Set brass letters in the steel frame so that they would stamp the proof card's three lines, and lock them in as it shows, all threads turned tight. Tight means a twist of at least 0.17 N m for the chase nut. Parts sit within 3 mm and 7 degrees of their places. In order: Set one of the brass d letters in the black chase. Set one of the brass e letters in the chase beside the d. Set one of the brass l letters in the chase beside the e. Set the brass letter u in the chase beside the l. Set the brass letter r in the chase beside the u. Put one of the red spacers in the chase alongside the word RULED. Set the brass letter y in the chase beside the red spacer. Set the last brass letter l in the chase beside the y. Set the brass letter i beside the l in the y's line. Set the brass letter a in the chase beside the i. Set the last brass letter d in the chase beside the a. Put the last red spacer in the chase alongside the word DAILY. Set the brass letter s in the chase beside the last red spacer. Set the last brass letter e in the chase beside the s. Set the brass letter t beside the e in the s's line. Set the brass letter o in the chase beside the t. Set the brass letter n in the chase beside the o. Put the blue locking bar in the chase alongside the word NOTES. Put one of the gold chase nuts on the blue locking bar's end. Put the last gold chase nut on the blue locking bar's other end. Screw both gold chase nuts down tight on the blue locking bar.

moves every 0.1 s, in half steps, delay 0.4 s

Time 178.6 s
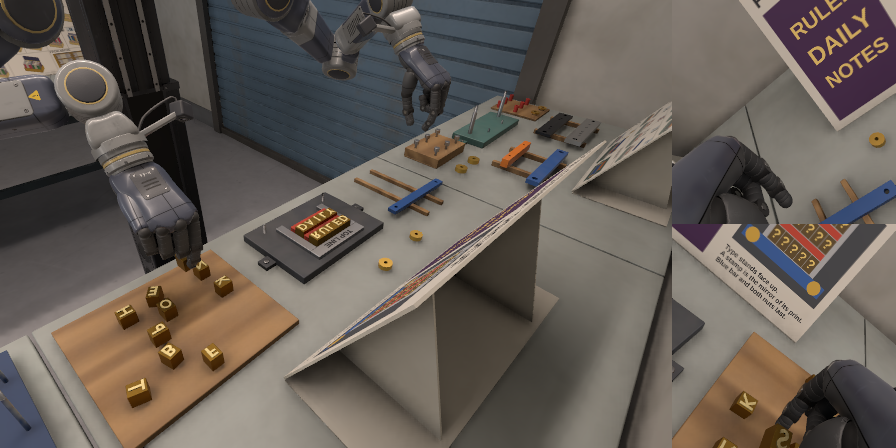C536 R452592358501600500574500433007t515532624i515563625m507544564r490541557l479540552e368551330 L546568436501600500426500567009t515471624i515436625m506457574r490460566l479461560e507558517

R573500598t501510497r499501499e634518573
R573500598i501491497e620504576
R569500594e603494573
R563502585i501490497e585486566
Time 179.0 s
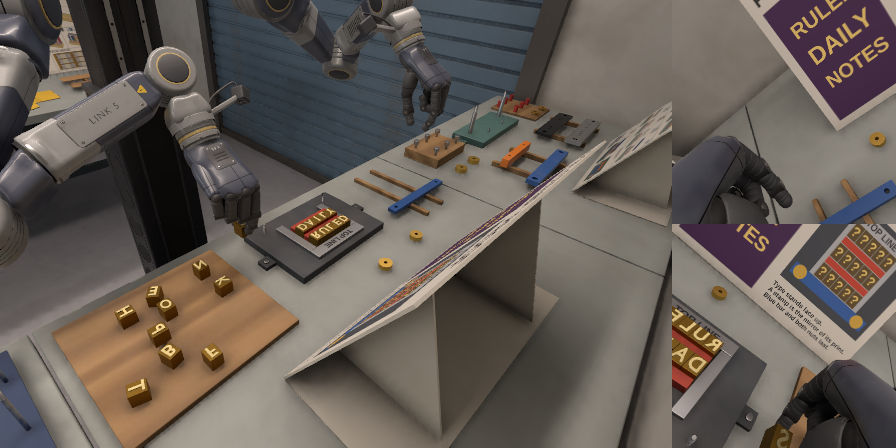C536 R469592379500600500574500433008t515531624i515563625m507545562r490542556l478542551e407566336 L546568436500600500426500567009t515471624i515436625m506457574r490460566l479461560e507558517

R549506565t501513496i502486496
R531512543t501514496
R516512524
R504506509i502486496
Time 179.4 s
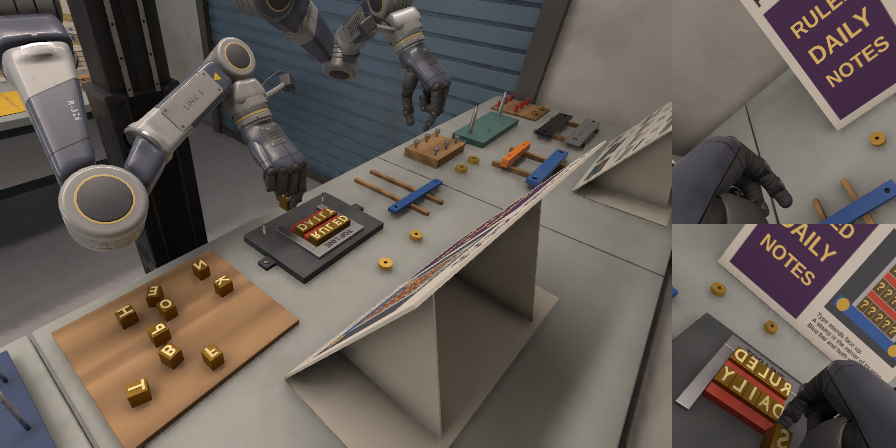C536 R485592400499600500574501432008t515532624i515564625m507545562r490543556l478542550e434568352 L546568436500600500426500567009t515471624i515435625m506457574r490460566l479461560e507558517

hold
hold
hold
Rt502512497i502488497
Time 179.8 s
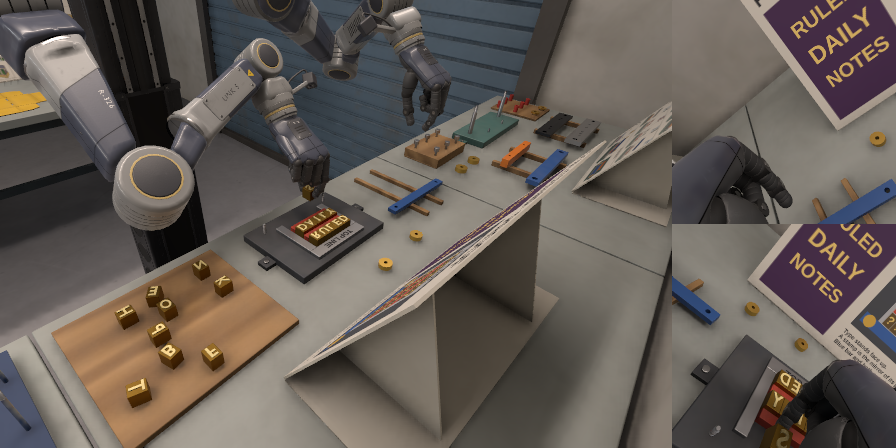C536 R493594411500600500574500433008t515532624i515563625m507545562r490543556l478542550e442567361 L546568436500600500426500567009t515471624i515436625m506457574r490460566l479461560e507558517

Rt502511497i502489497
hold
R495498498t500508498i501491498
Rt500507498i501493498m500500501r500500501l500500501
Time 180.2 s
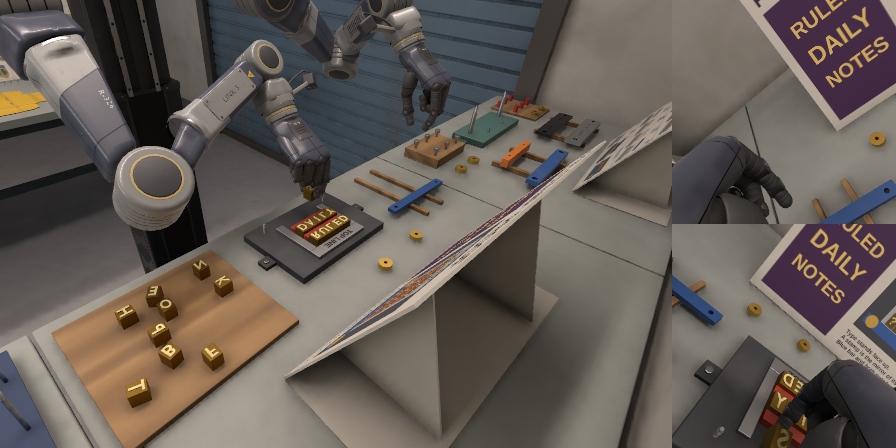C536 R493595411500600500574500433008t515532624i515563625m507545562r490543556l478542550e442567361 L546568436500600500426500567009t515471624i515436625m506457574r490460566l479461560e507558517

R497498499t500506498i501494498m500500502l501500501
Rt501505499i501495499m500499503r500500502l501499502
R498500501500502500500i501494499m500499503r500499502l501499502
R499512503498506501500t501510497i501490497
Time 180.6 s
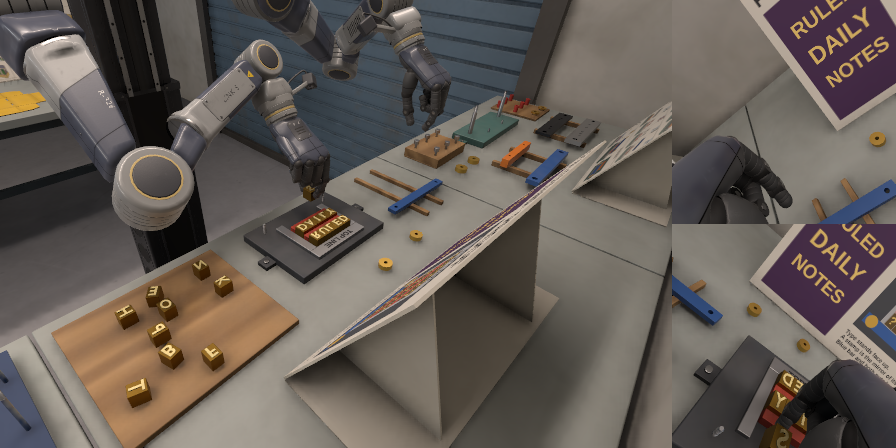C536 R493595411500600500574500433008t515531624i515564626m507545562r490543556l478542550e442567361 L546568436500600500426500567009t515471624i515436625m506457574r490460566l479461560e507558517

R497522504498508501500t501512497i502488496m499500500
R497528504t501509497i501491497m500501498r500501498l500501499
R496528502m500501498
R497520499t501512497i501489497
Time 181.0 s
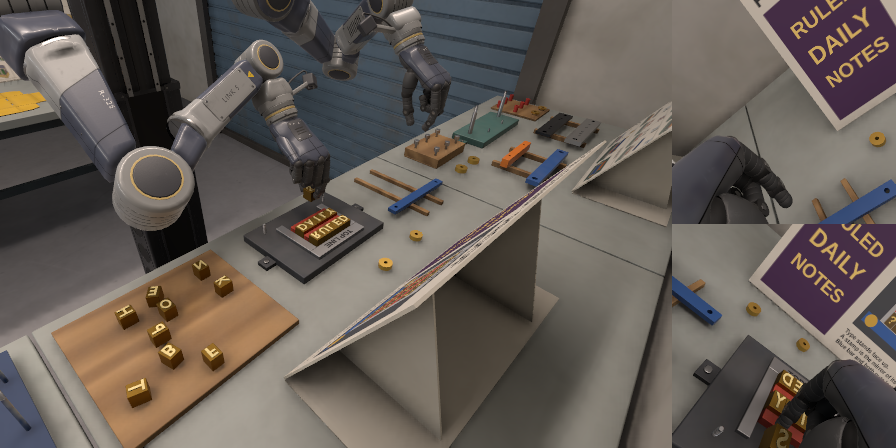C536 R493595411500600500573500432008t515531625i516564626m507544565r490542558l478541553e442567361 L546568436500600500426500567009t515471624i515436625m506457574r490460566l479461560e507558517

R498512501t501514496i502486496m500500499l500500499
R499506503r500501499
R500500504
Ri502487496
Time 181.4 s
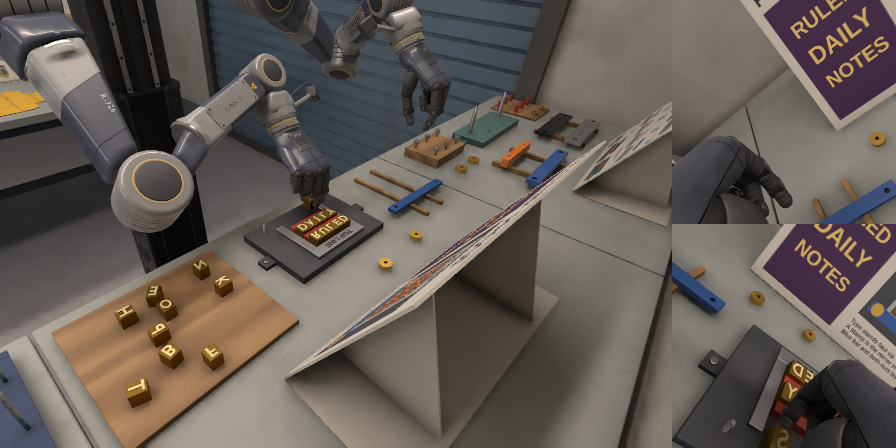C536 R493601412499600500571500430008t515531624i515563625m507545564r490542557l478542552e441569362 L546568436500600500426500567009t515471624i515436625m506457574r490460566l479461560e507558517

Rt501512496i502488496
Rt501512497
Rt501511497
Rt501509498i501491498
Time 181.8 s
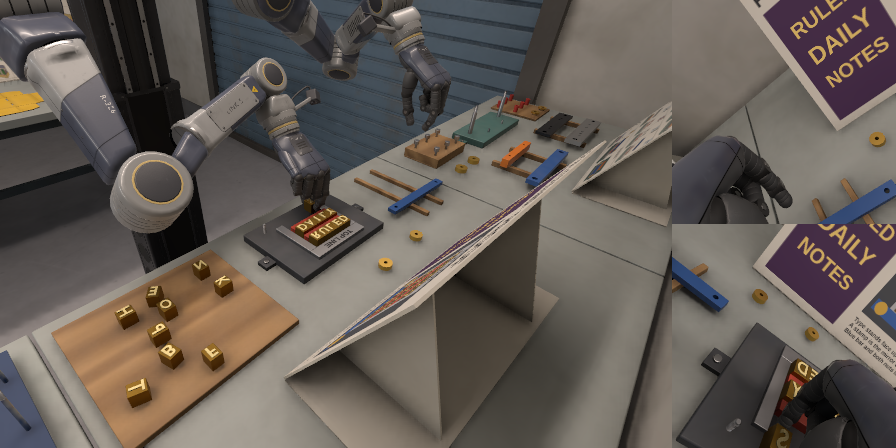C536 R493602412500600500571500430008t515532624i515563625m507545563r490543556l478542551e440570363 L546568436500600500426500567009t515471624i515436625m506457574r490460566l479461560e507558517

Rt500503499i500497499
Rt500499500i500501500
Rt500498500i500502500
Rt500497500i500503500
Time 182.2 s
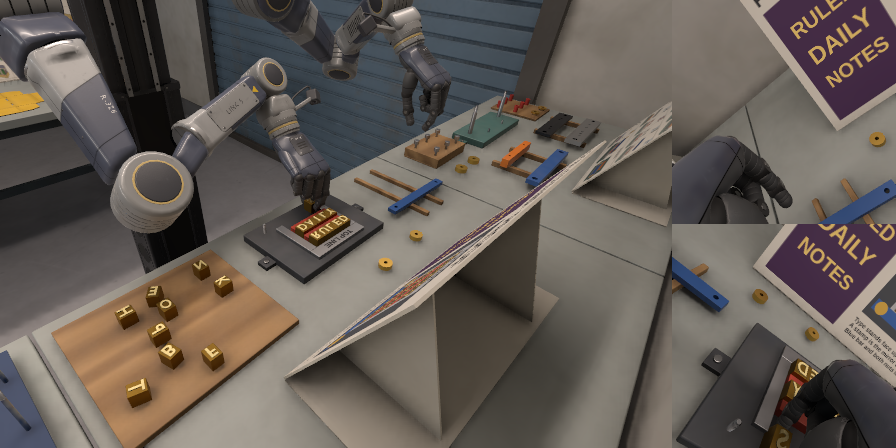C536 R493602412500600500571500430008t515531624i516563625m507545563r490543556l478542551e441570363 L546568436500600500426500567009t515471624i515435625m506457574r490460566l479461560e507558517

Ri500503500
R497500499t500497500i500501500m500500501r500499501l500500501
Ri500501500m500499505r500498503l501499504
R497496499m500498507r500497504l500499503
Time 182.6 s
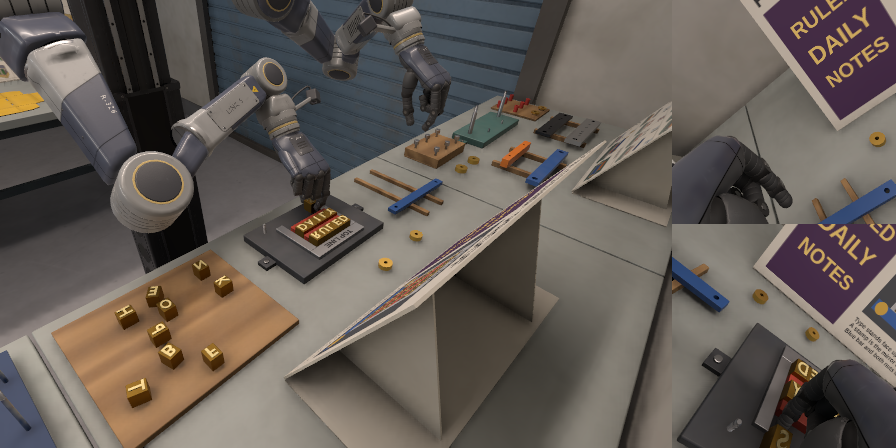C536 R493602412500600500571500430011t515529625i515565625m507545563r490543556l478542551e441570363 L546568436500600500426500567009t515471624i515436625m506457574r490460566l479461560e507558517

R497480499m500499507r500498506l501498505e513488498
R497462499m500499504r500500504l500500503e518482496
R489458492500490500500r500500503l500500503
R479464479500478500500m499500502r500500502l500500502
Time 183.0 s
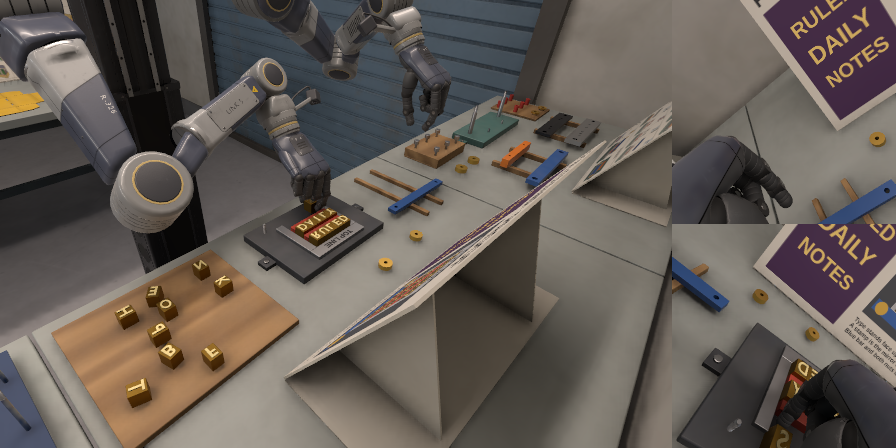C536 R493602412500600500571500430015t515526624i515567625m507544566r490542558l478541553e440570363 L546568436500600500426500567009t515471624i515436625m506457574r490460566l479461560e507558517

R465474459500462500500r500500502
R451484444500448500500m500501502r500500502e421492407
R444490438499440498500r500500502l501500501e399472386
R442494439499434498500e379454385
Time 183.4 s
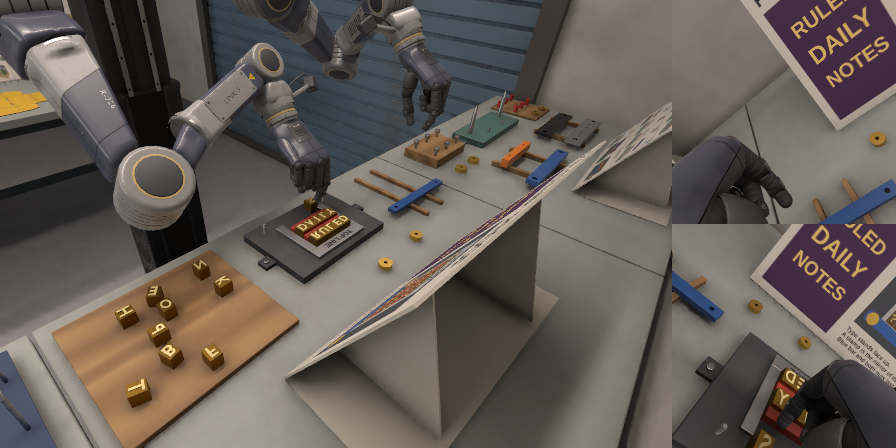C536 R492595411500600500575500434014t515526624i515568625m507542572r490540563l478540557e442567361 L546568436500600500426500567009t515471624i515436625m506457574r490460566l479461560e507558517

R443498441500430500500e355440396
R443500441501426502500l500499501
R443500441501424502500
R449500444500430500500
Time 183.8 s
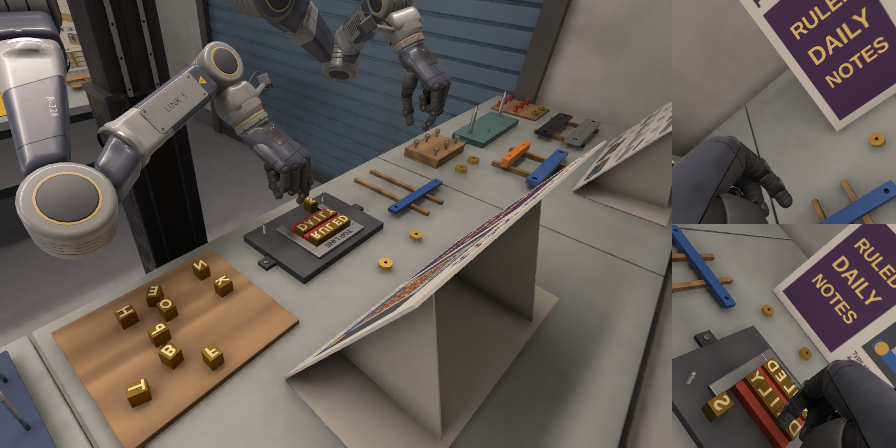C536 R482592399501600499595499469015t515526624i515568625m507543573r490540566l478540559e427564342 L546568436500600500426500567009t515471624i515436625m506457574r490460566l479461560e507558517

R456500450500436500500
R462500452502442499500
R467498454502446499500
R470498455500450500500e461452501
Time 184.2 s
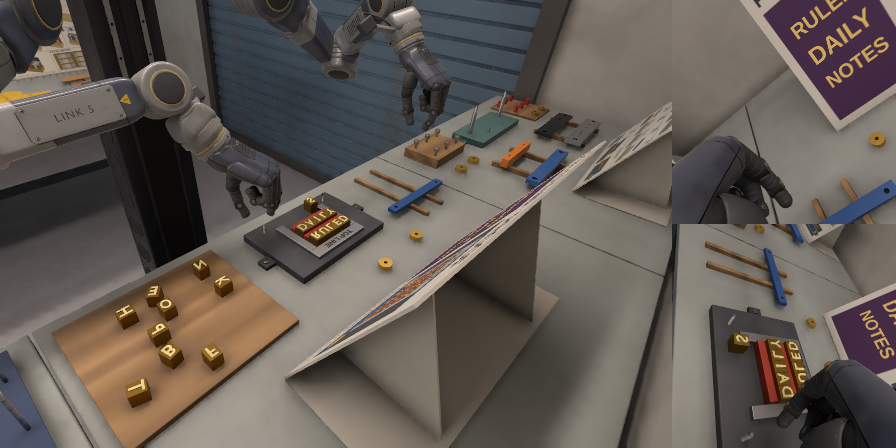C536 R470592386500600499597500524015t515526624i515568625m507543574r490540566l478539560e395548323 L546568436500600500426500567009t515471624i515436625m506457574r490460566l479461560e507558517

R467498454500446500500e459516513
R457500447500436500500e458556520
R448500443500426500500e476544514
R443502436500422500500
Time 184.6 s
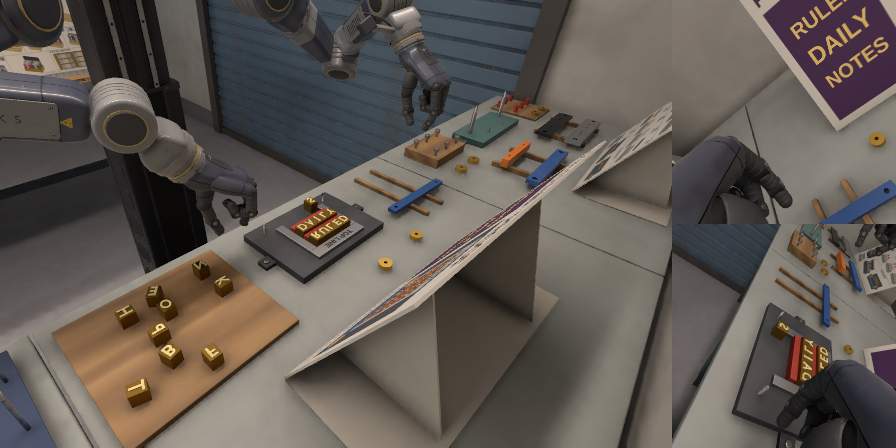C536 R462592376500600499578500562015t515526624i515568625m507543574r490540566l478539560e379524319 L546568436500600500426500567009t515471624i515436625m506457574r490460566l479461560e507558517

R439504432500420500500
R442510434499430503500e513492494
R448516443499442503500e514490493
R462524458498456501500e515498495
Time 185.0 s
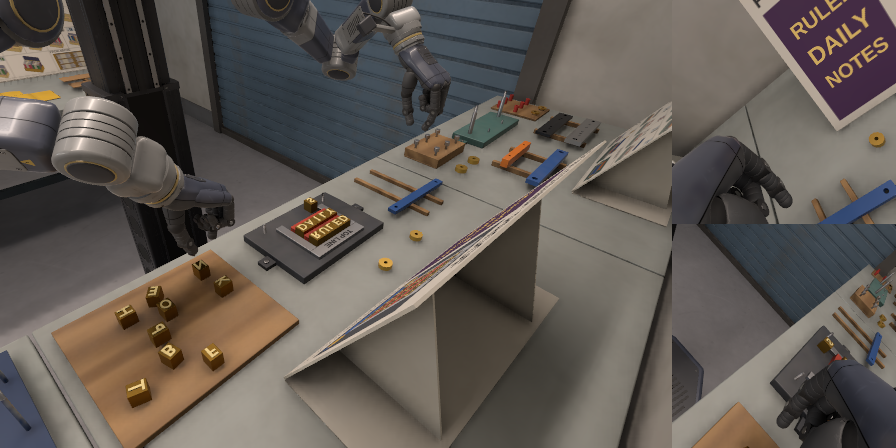C536 R452592365501600500540500592015t515526624i515568625m507543574r490540566l478539560e371530322 L546568436500600500426500567009t515471624i515436625m506457574r490460566l479461560e507558517

R477528475498472501500
R490520489497486504500
R496506497497494504500
R498500501498498501500
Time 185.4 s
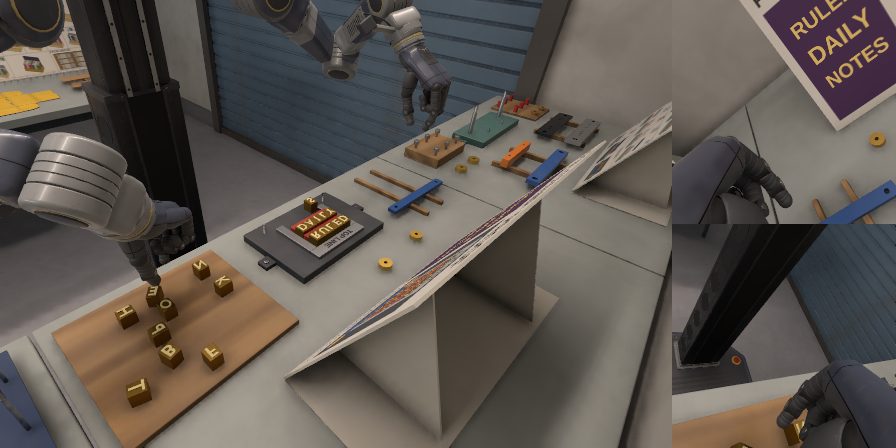C536 R441595351501600501493499600015t515526624i515568625m507543574r490540566l478539560e371530322 L546568436500600500426500567009t515471624i515436625m506457574r490460566l479461560e507558517

hold
hold
R496502500500506500500
R494506501498512501500
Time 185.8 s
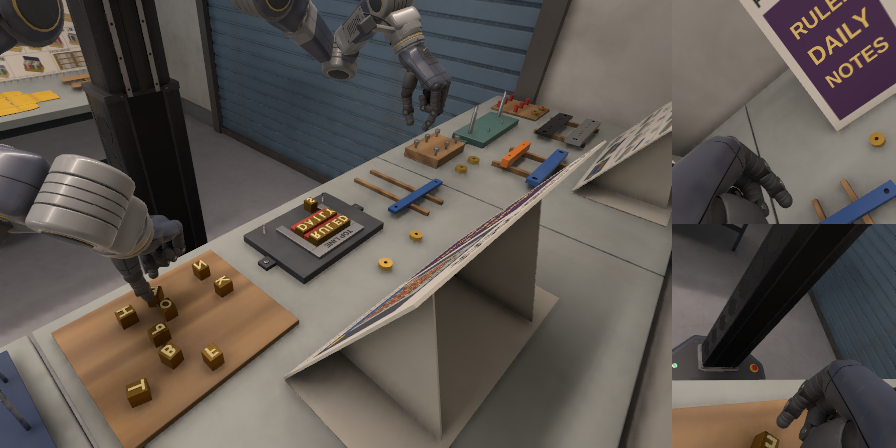C536 R439598349500600501483500599015t515526624i515568625m507543574r490540566l478539560e373531321 L546568436500600500426500567009t515471624i515436625m506457574r490460566l479461560e507558517

R496514502498510501500
R496520502
R498520501
R498518501
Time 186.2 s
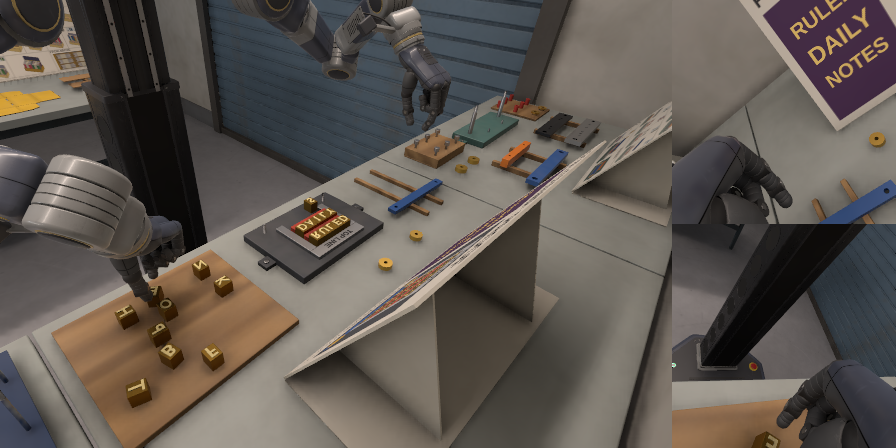C536 R438599349500600500486500599015t515526624i515568625m507543574r490540566l478539560e372531322 L546568436500600500426500567009t515471624i515436625m506457574r490460566l479461560e507558517

R498510501
hold
R498500501
hold
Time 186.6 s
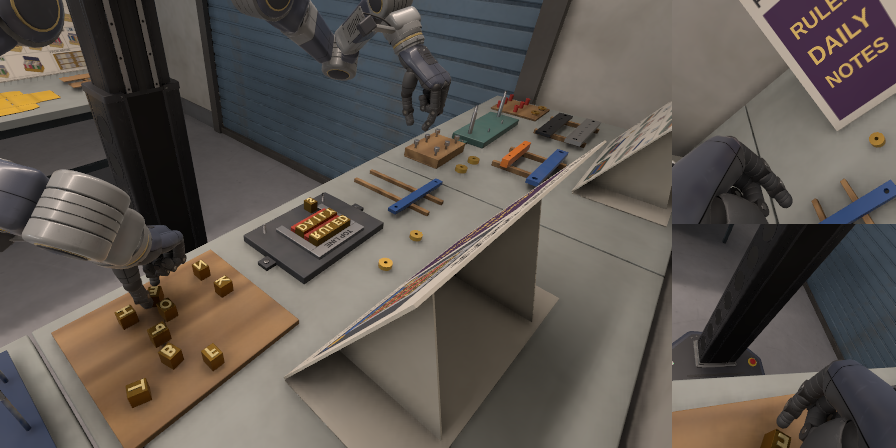C536 R438603349500600500489500599015t515526624i515568625m507543574r490540566l478539560e371533323 L546568436500600500426500567009t515471624i515436625m506457574r490460566l479461560e507558517

hold
hold
R501498502
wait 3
Rt500505500i500495500
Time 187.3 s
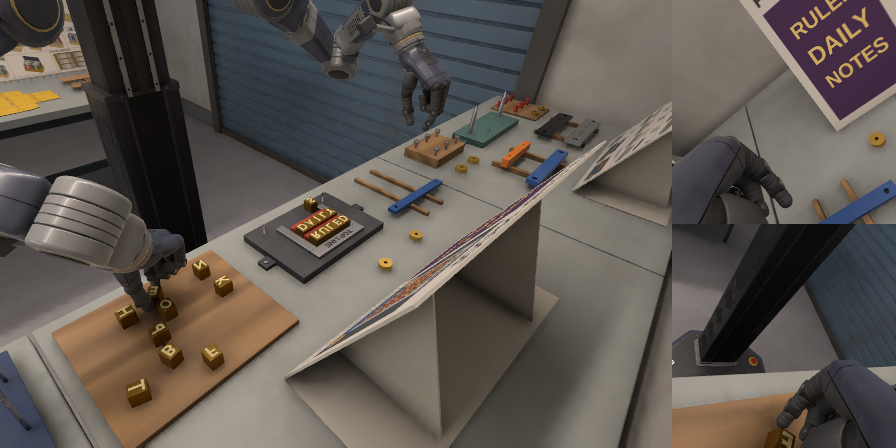C536 R438604349500600500489500599015t515526624i515568625m507543574r490540566l478539560e371534323 L546568436500600500426500567009t515471624i515436625m506457574r490460566l479461560e507558517

hold
Rt500505500i500495500
Rt500504499i500496499l501500499
Rt501509497i501491497m500500498r500500497l501501498
Rt501514495i502486495m500500497l501500497
R499490503i502487496m500500497r500500497l501500497
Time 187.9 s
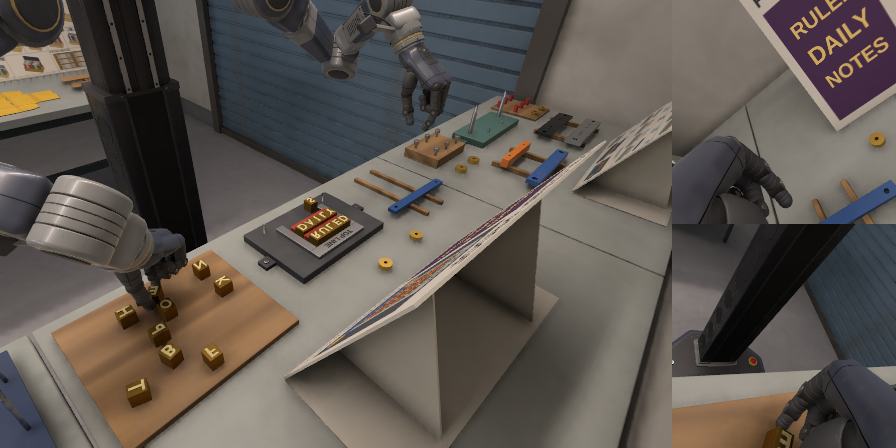C536 R438604349500600500489500599010t515529625i515565626m507543574r490540566l478539560e372534323 L546568436500600500426500567009t515471624i515436625m506457574r490460566l479461560e507558517

R499470503t501514496m500500497r500500497e500482496
R503458505499506498500m500500497r500500497l500500497e494474496
R509458514499516498500m500500497r500500497
R521464525500530500500
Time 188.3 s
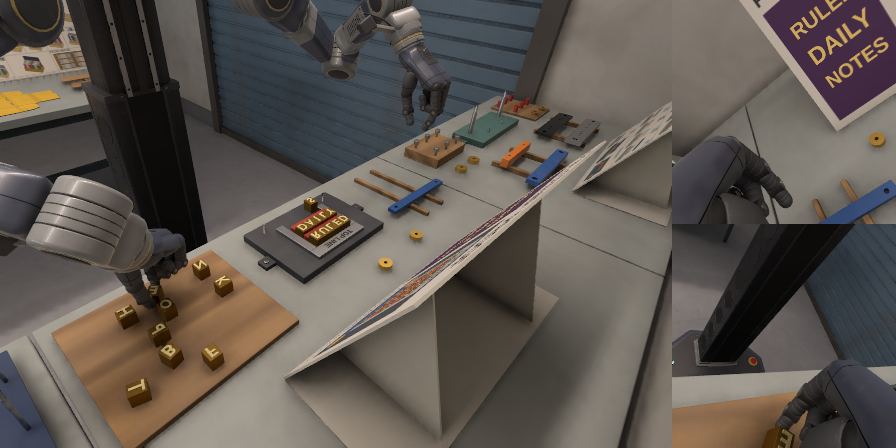C536 R438604349500600500489500599008t515531624i515563625m507543572r490540564l479539558e372534323 L546568436500600500426500567009t515471624i515436625m506457574r490460566l479461560e507558517

R537472545500546500500i502487496m500500497r500501497l500501498
R551480560502562499500e493502503
R559490569502578499500m500500497r500501498l500501498e495500503
R559494567500582500500e501490497
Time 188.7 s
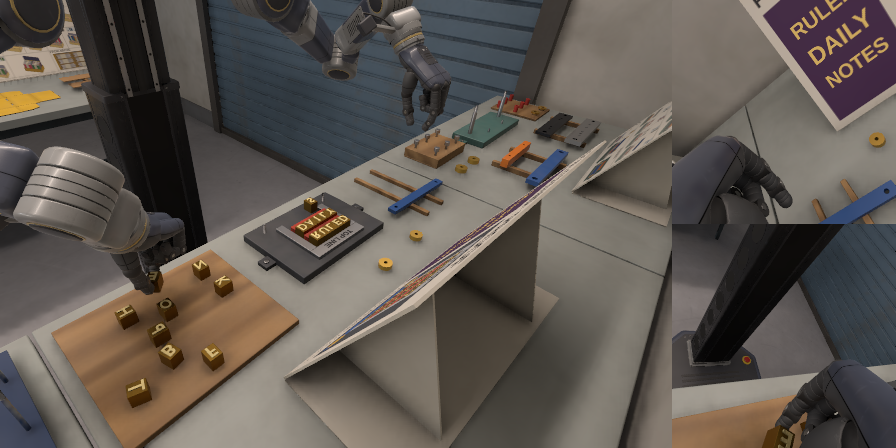C536 R440596351500600499495501600007t515531624i515563625m507544568r490540561l479539555e370530322 L546568436500600500426500567009t515471624i515436625m506457574r490460566l479461560e507558517

R548496559499572498500m500501498r499501498l500501499e514474491
R538498548501560497500e525466488
R534498544501556497500e530482488
R534498544501556497500r500502499l500501499e531532496
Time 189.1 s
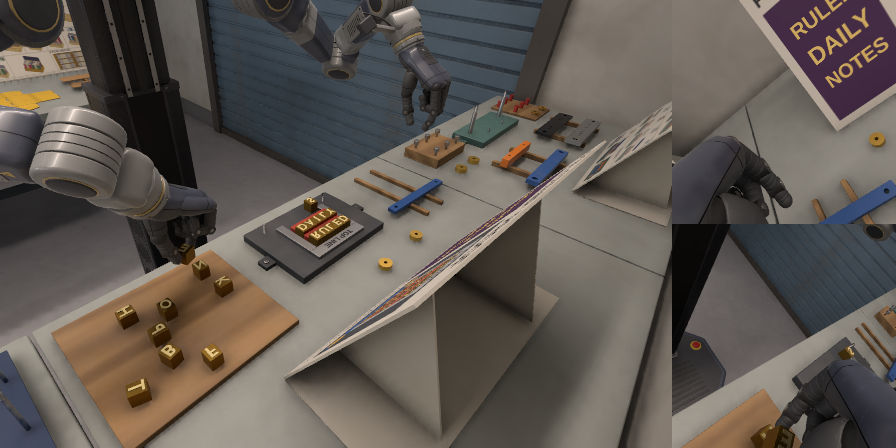C536 R450592362499600499539501592007t515531624i515563625m507544565r490541558l479540552e369530323 L546568436500600500426500567009t515471624i515436625m506457574r490460566l479461560e507558517

R534498544501556497500e537570504
R534498544500556500500
R540498547500564500500
R547498553499574498500
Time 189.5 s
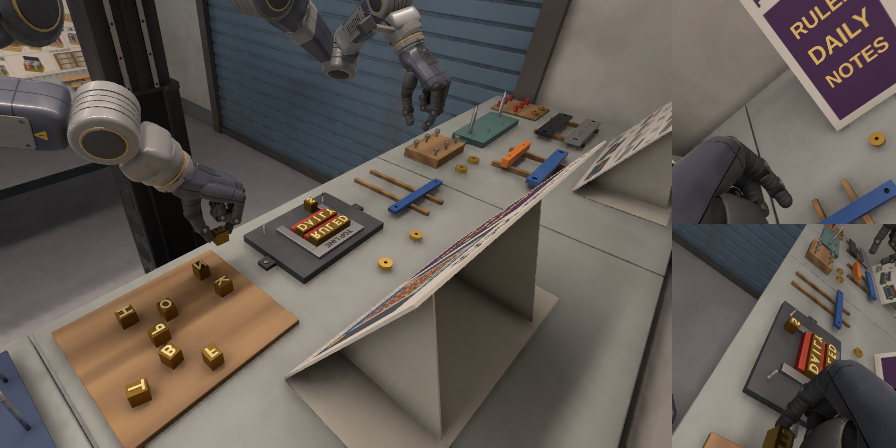C536 R459592373499600499577502563008t515531624i515563625m507545563r490542556l478541551e374525320 L546568436500600500426500567009t515471624i515436625m506457574r490460566l479461560e507558517

R551496556499576498500
R551498556500574500500e655588570
R549500556500572500500e656566586
R550502558498568501500e646548599
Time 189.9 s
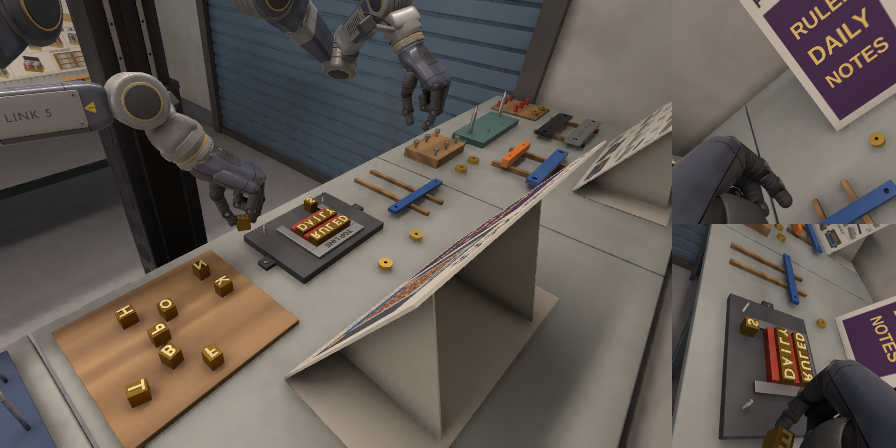C536 R468592383499600500597501524008t515531624i515563625m507545563r490543556l478542551e386543322 L546568436501600500426500567009t515471624i515436625m506457574r490460566l479461560e507558517

R551506562498566501500e639518602
R545510558498558501500e618488586
R532512545498542501500e579482560
R518512525499524498500
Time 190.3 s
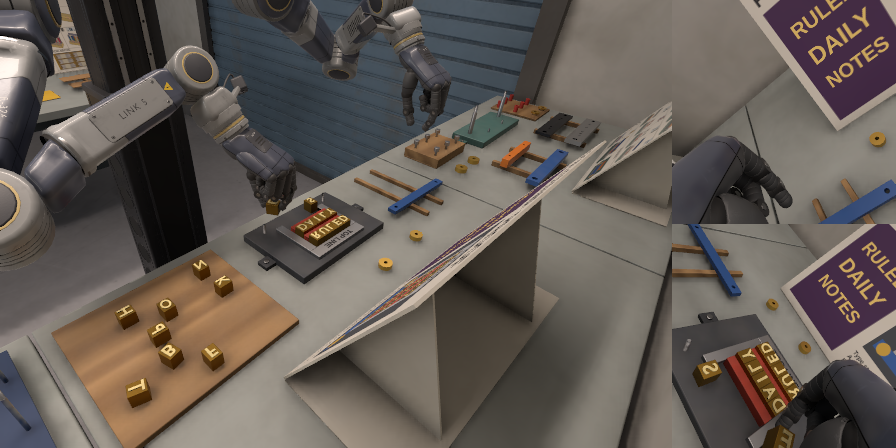C536 R479592395500600501595501470008t515531624i515563625m507545563r490543556l478542551e417563336 L546568436500600500426500567009t515471624i515436625m506457574r490460566l479461560e507558517

R504508509499510498500
R498502501
hold
hold
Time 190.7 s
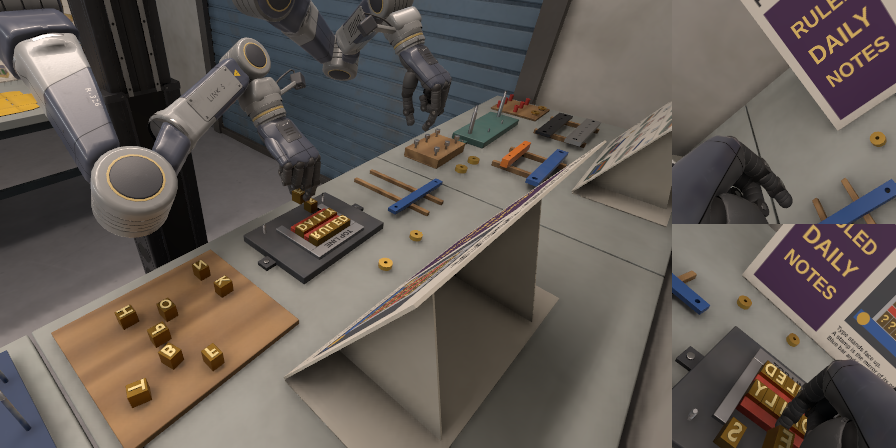C536 R489593407499600500575501433008t515531624i515563625m507545563r490543556l478542551e441564355 L546568437500600500426500567009t515471624i515436625m506457574r490460566l479461560e507558517

R500510504
R501522506502502499500
R498528505
R496526502
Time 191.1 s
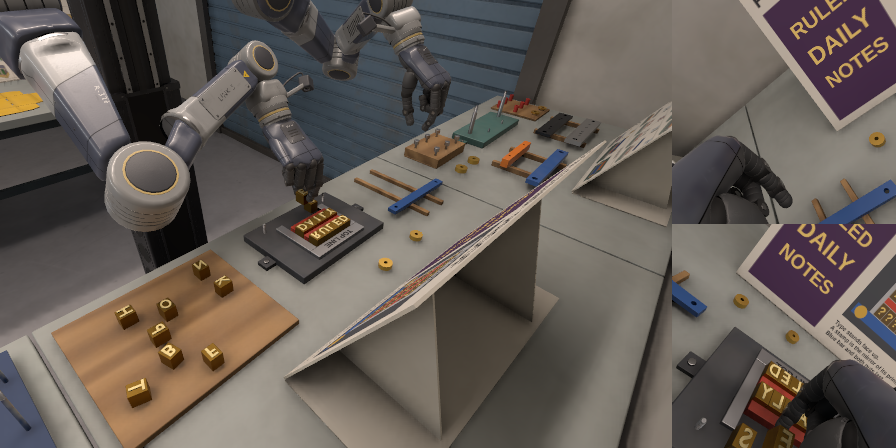C536 R490595408500600500571500430008t515531624i515563625m507545563r490543556l478542551e443564357 L546568436500600500426500567009t515471624i515436625m506457574r490460566l479461560e507558517

R498520501
R498512501
R498504501
R501500502
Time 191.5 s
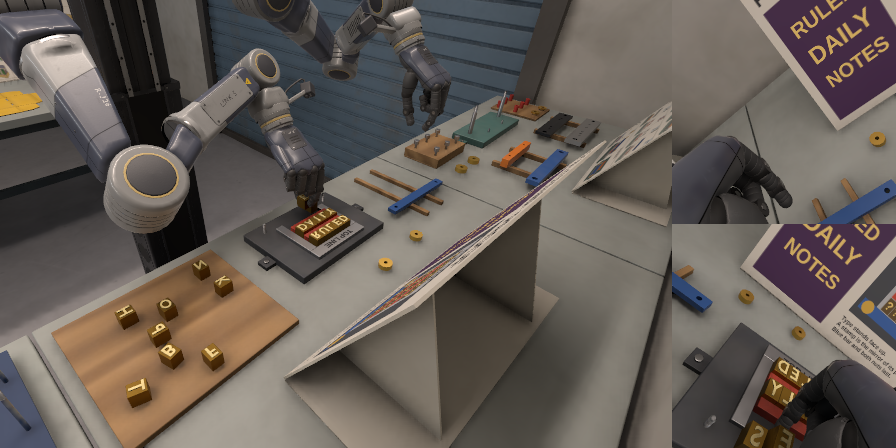C536 R491599409500600500571500429008t515531624i515563625m507545563r490543556l478542551e441566358 L546568436500600500426500567009t515471624i515436625m506457574r490460566l479461560e507558517

hold
hold
hold
Rt501506498i501493498
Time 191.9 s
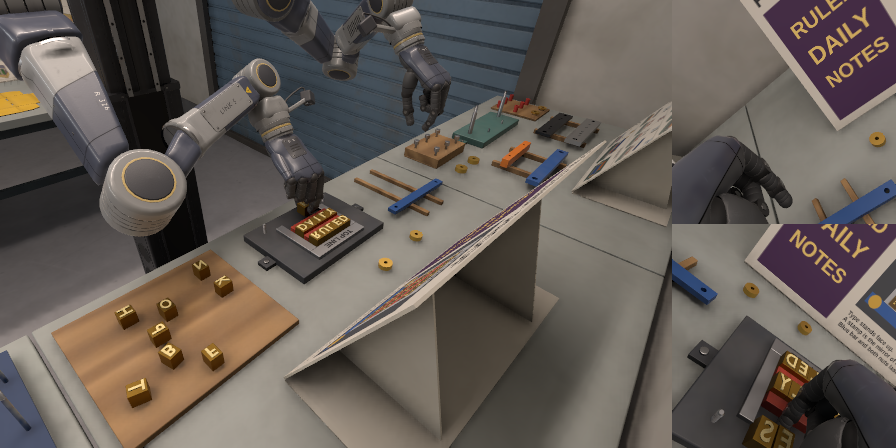C536 R491602409500600500571500429008t515531624i515563625m507545563r490543556l478542551e440567358 L546568436500600500426500567009t515471624i515436625m506457574r490460566l479461560e507558517

Rt501500500i500499500
Rt500499500i500502500
Rt500498500i500503500
Rt500498500
hold
Rt500498500m500499503r500499502l500499501
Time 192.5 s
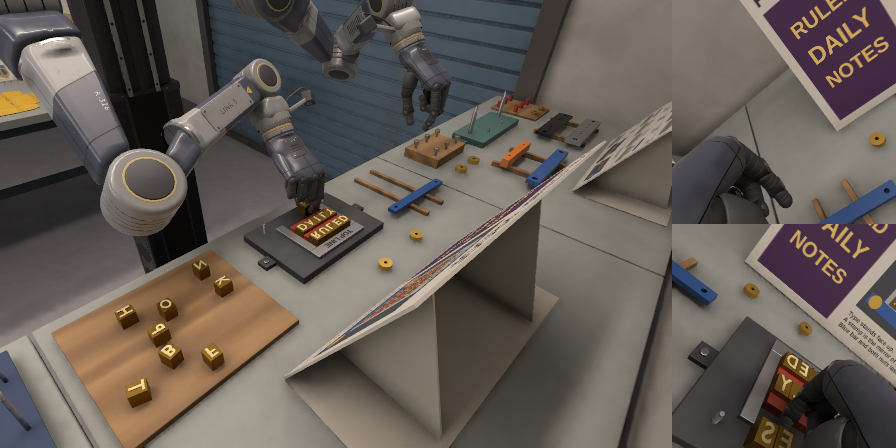C536 R491602409500600500571500429009t514530624i515564625m507545563r490543556l478542551e440567358 L546568436500600500426500567009t515471624i515436625m506457574r490460566l479461560e507558517

Rt501498500i500501500m500500506r500496504l501497503
R496490500m499499507r500499505l500499504
R496470500m500498504r500499503l501499503e515486499
R495458494500498500500m500499504r500501505l501499506
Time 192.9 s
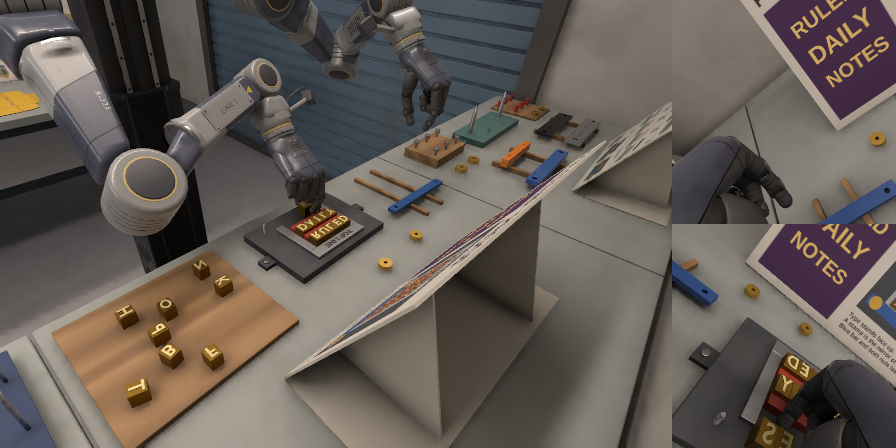C536 R491602409500600501571500429013t514528624i515566625m507545563r490543556l478542551e441567358 L546568436500600500426500567009t515471624i515436625m506457574r490460566l479461560e507558517

R489460481500492500500m500500502
R479470457500486500500m500500502
R467480430500480500500m499501502r500500502
R460488411500472500500e410478403
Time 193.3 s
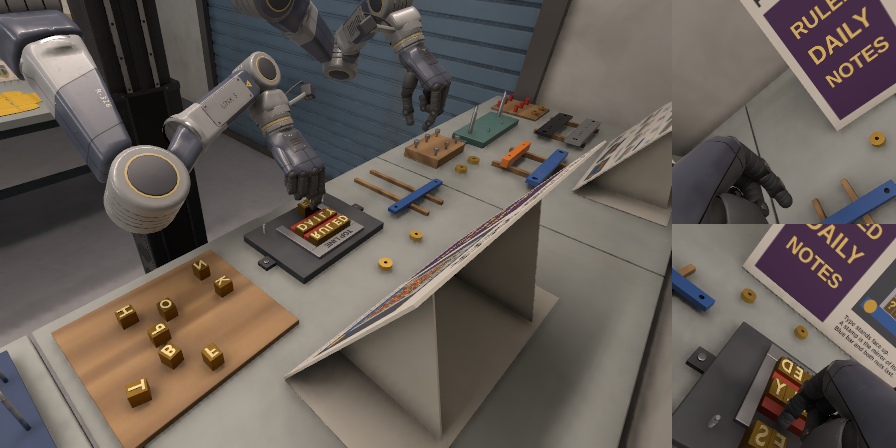C536 R491598409500600500571500430014t515526624i515568625m507542570r490541561l478540555e442565358 L546568436500600500426500567009t515471624i515436625m506457574r490460566l479461560e507558517

R454494402500466500500r500499501e384458391
R452498399498462501500r500499501e357450400
R453500401500462500500m500500501e338448420
R453500401500460500500e327438443
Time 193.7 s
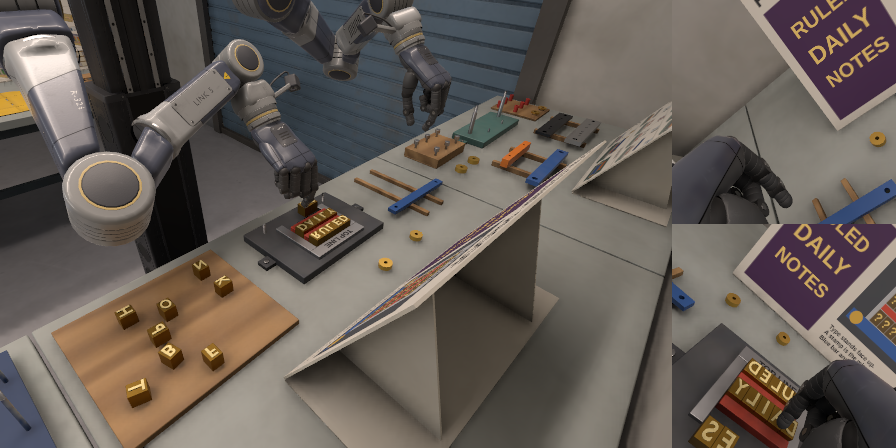C536 R486592398500600501579500439014t515526624i515568625m506543573r490541565l479539559e435563348 L546568436500600500426500567009t515471624i515436625m506457574r490460566l479461560e507558517

R450498395500456500500e317420465
R449498392500452500500e332398487
R453500396500456500500
R456500403502460499500
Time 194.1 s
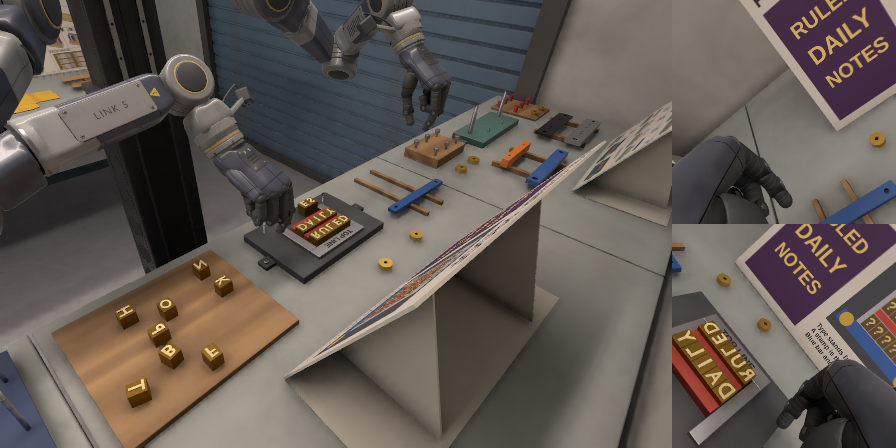C536 R477592376500600500593500464014t515526624i515568625m506543574r490540566l479539559e406554327 L546568436500600500426500567009t515471624i515436625m506457574r490460566l479461560e507558517

R462498410502462499500
R465498412499466498500e454442515
R466498414497468499500e461504521
R461500408500466500500e466544523
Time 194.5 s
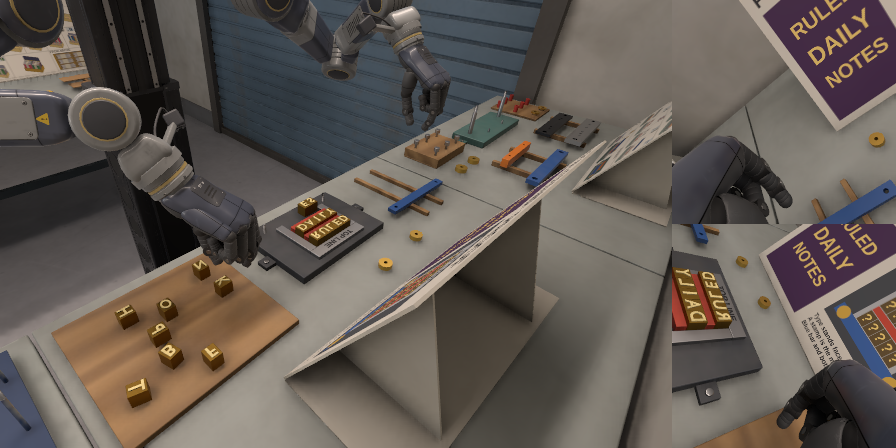C536 R466592354499600500600501497014t515526624i515568625m506543574r490540566l479539559e371533323 L546568436500600500426500567009t515471624i515436625m506457574r490460566l479461560e507558517

R455502400500462500500e477548517
R455508406499464498500e497540508
R462516420500470500500e509530500
R475522443500480500500e515520495
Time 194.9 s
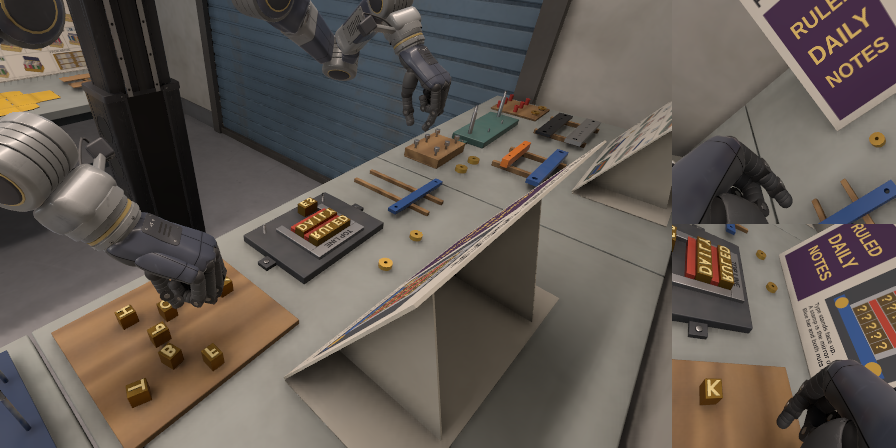C536 R458592334499600500597501523014t515526624i515568625m506543574r490540566l479539559e359522326 L546568436500600500426500567009t515471624i515436625m506457574r490460566l479461560e507558517

R485526467498488501500
R491520486498494501500
R496508497
hold
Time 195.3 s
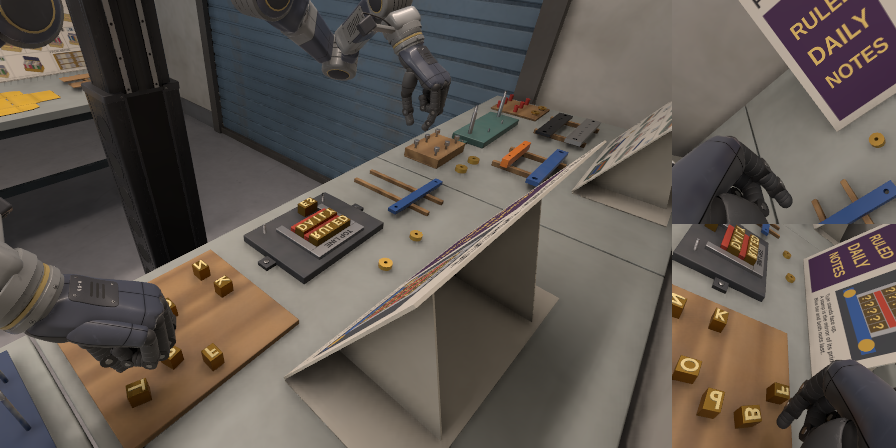C536 R449595315500600501589500545014t515526624i515568625m506543574r490540566l479539559e357531329 L546568436501600500426500567009t515471624i515436625m506457574r490460566l479461560e507558517

hold
R499512503
R498524505500498500500
R498524505
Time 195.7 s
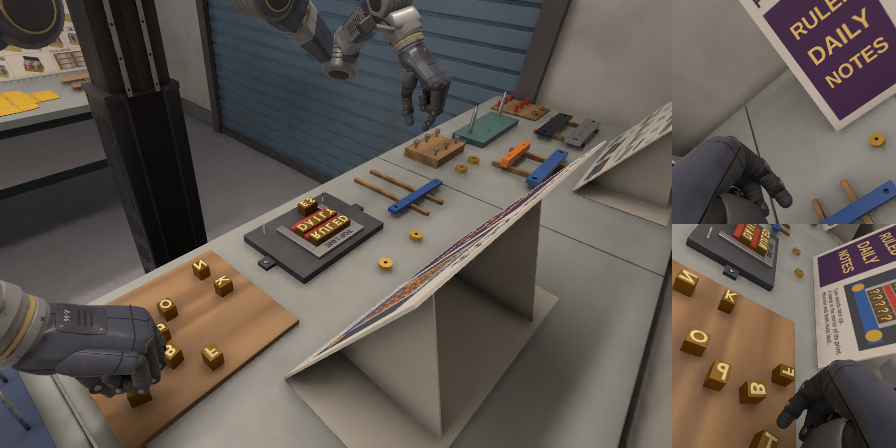C536 R448598312500600500588500548014t515526624i515568625m506543574r490540566l479539559e358533328 L546568436500600500426500567009t515471624i515436625m506457574r490460566l479461560e507558517

R499518503
R498510501
hold
R498500501
